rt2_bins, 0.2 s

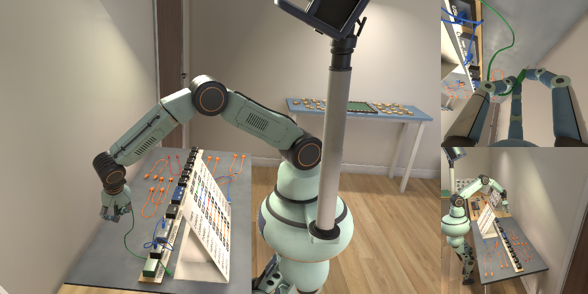R 584 116 169, 11 -42 -90, 97 -14 19, 12, tips 0 -4 146, 27 15 146, -3 6 146. Base. Camera 190 1021 843, 6 -91 -41, -100 -8 4

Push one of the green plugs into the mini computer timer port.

0 131 133 133 138 104 83 255 128 128 128 128 128 128 128 128 128 128 128 128
